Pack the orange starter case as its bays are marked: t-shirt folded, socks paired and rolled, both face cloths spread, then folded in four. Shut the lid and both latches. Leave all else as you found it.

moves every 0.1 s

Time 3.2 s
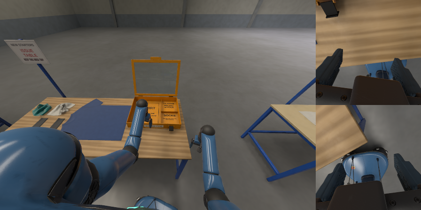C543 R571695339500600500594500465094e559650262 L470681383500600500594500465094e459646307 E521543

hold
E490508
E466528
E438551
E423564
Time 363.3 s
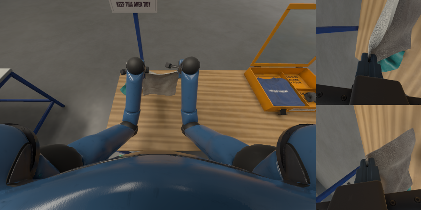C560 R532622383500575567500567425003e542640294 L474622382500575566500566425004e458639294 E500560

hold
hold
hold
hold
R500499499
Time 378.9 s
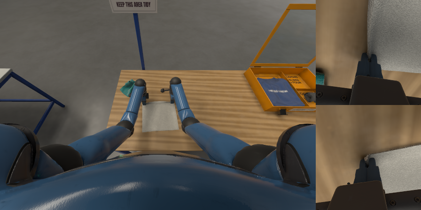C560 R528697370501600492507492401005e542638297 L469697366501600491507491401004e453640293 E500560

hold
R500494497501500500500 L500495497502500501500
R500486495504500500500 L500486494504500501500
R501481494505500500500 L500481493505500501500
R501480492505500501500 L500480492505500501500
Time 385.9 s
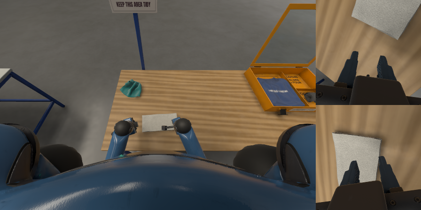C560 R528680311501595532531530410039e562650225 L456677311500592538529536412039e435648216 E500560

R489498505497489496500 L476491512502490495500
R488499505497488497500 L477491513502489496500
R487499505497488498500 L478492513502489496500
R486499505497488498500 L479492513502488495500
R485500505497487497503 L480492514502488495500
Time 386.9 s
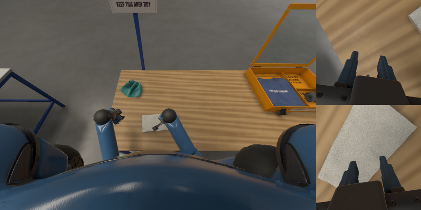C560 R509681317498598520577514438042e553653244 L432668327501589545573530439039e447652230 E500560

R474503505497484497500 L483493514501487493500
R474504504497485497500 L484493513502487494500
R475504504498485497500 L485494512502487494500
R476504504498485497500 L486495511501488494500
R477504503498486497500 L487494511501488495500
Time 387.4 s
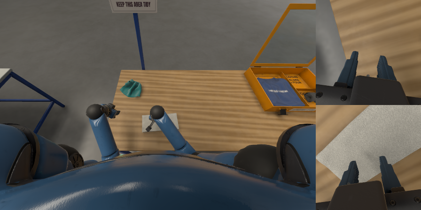C560 R495683320500599515592506462042e545653254 L424664334500588547589521459039e446653240 E500560

R478504503498488497500 L488494510501488495500
R479504502498488497503 L489495509501489495500
R480504502497488498500 L489496508501490495500
R480504502497489498500 L490496507501490495500
R480504502496489498500 L490496507501490495500
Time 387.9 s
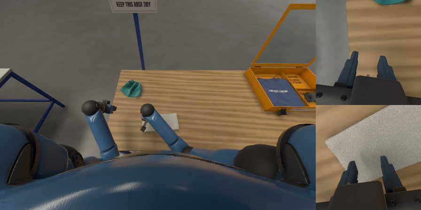C560 R485685321502599510598500482046e537651261 L418662338499588548596513477039e444653247 E500560

R480504502496489498500 L491496507501490494500
R481505502496489497500 L492497506501490494500
R481505501496490497500 L492497506501490495500
R481505500495490498500 L493497505501491495500
R483505500495491498500 L494497504501492495500
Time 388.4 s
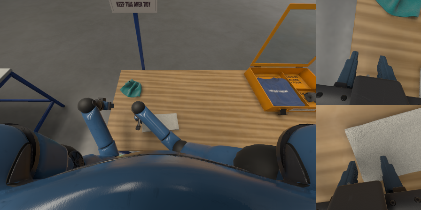C560 R473688322506600502600494504045e528648268 L414660342500587550600502497039e442653251 E500560

R490503500497495499500 L496498502501495496500
hold
R500500500
hold
hold
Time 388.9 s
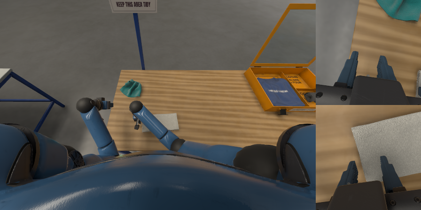C560 R471689322507600500600493507045e526647270 L413660342500586550600500500039e441653252 E500560

hold
R500504500501500498500
R500508501501499497500
R500510501500499497500
R501510501500500497500
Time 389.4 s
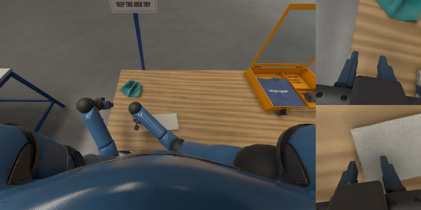C560 R471693322511599501599489508045e525646270 L413660342500586550600500500039e441653252 E500560

R501510500501500497500
R500509500501500497500
R500505500
hold
hold
R500501500
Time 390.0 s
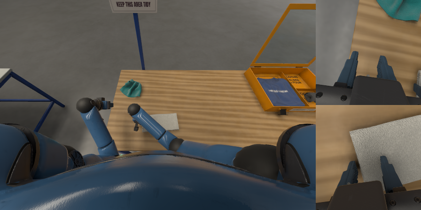C560 R471696322514599502599486507045e524646270 L413660342500586550600500500039e441653252 E500560

hold
R500501500
hold
R500501500
hold
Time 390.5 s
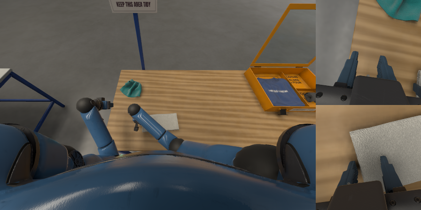C560 R471696322514599502599486507045e524646270 L413660342500586550600500500039e441653252 E500560

R501501500500500500497
R502501500
R502501500500500500493
R502500500
R502500500500500500495
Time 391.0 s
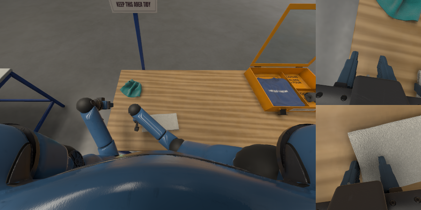C560 R472697322514599502599486507038e524646270 L413660342500586550600500500039e441653252 E500560

hold
R502501500500500500495
R502502500
R502502500500500500497
hold
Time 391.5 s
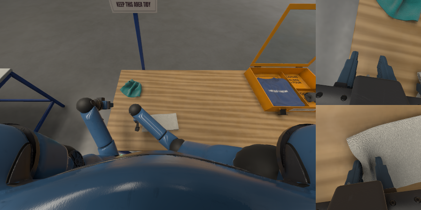C560 R473697322514599502599486507027e525646269 L413660342500586550600500500039e441653252 E500560

R502502500500500500496
R503502500
R503502500499500500496
hold
R502503500500500500496
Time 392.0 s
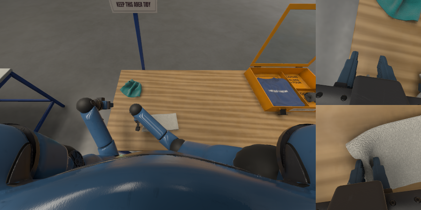C560 R474697323514599501599486508020e525646269 L413660342500586550600500500039e441653252 E500560

hold
R503502500500500501492
R504502500500500500492
R505503500500500500494 L500500501
R505503500499500500494
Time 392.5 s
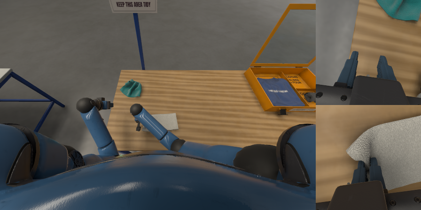C560 R475696323514599502599486508010e526647269 L413660342500586551600500500039e441653252 E500560

R505504500499500500495
R503504500500500500495
R502504500500500500495
hold
hold
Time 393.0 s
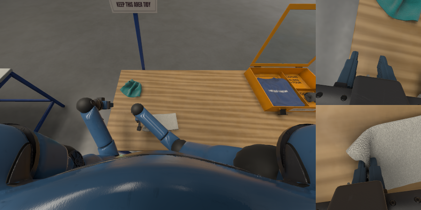C560 R476696323513599502599487508010e527647269 L413660342500586551600500500039e441653252 E500560

R504496500500501503500
R507492500500501507500
R509490500500500509500
R509487500500500509500
R509485500500500509500
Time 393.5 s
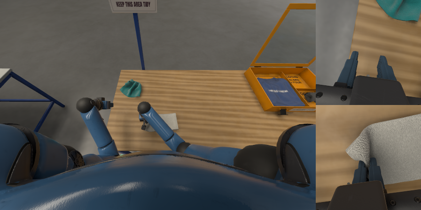C560 R479691323500600502600500507009e533649265 L413660342500586550600500500039e441653252 E500560

R510484500501500509500
R512484501501500509500
R513484501501500509500
R515484501501500509500
R518484501502500509500
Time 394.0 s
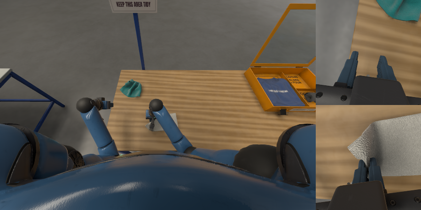C560 R487682323482598504598517508009e541652261 L413660342500586550600500500039e441653252 E500560

R520484501502499509500
R519485501502499508500
R511491501501500505500
R503497501
R500500500
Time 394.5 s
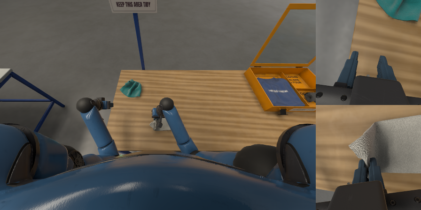C560 R493677324473596506596526508009e545653257 L413660342500586550600500500039e441653252 E500560

hold
hold
hold
hold
R499500499
hold
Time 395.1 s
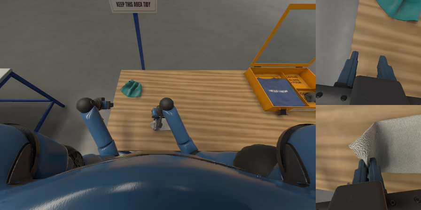C560 R493677323473596506596526508009e546653257 L413660342500586550600500500039e441653252 E500560

hold
hold
hold
R510497501500499506500
R520495502501498512500
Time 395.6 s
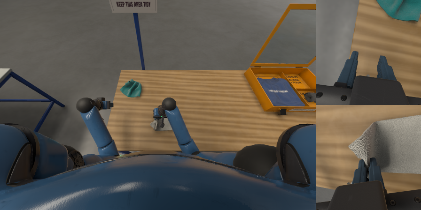C560 R496676324468594506594532510009e547653256 L413660342500586550600500500039e441653252 E500560

R523495502501498514500
R523496502500499513500
R522498502500499512500
R521499502500499511500
R521502502499499510500
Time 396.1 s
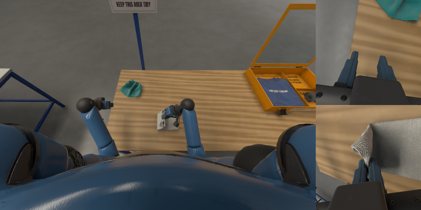C560 R507675325448585505585551512009e551653248 L413660342500586550600500500039e441653252 E500560

R521505502497499510500
R521509501496499510500
R521512501496499509500
R519514502496499506500
R517515502496500504500
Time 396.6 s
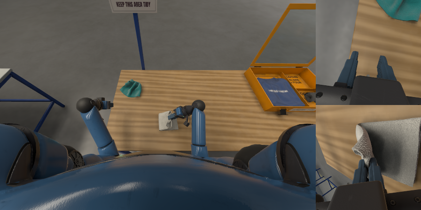C560 R519681326434575498574566509009e552653248 L413660342500586550600500500039e441653252 E500560

R515515501497500502500
R514516501497500500500
R512517501
R510516500498500499500
R506510500
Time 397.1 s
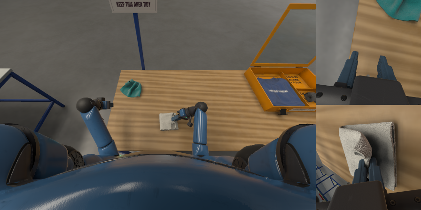C560 R526689326433574495574567506009e552653250 L413660342500586550600500500039e441653252 E500560

R502503500
hold
hold
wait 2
R500502500
R500504499500501501507
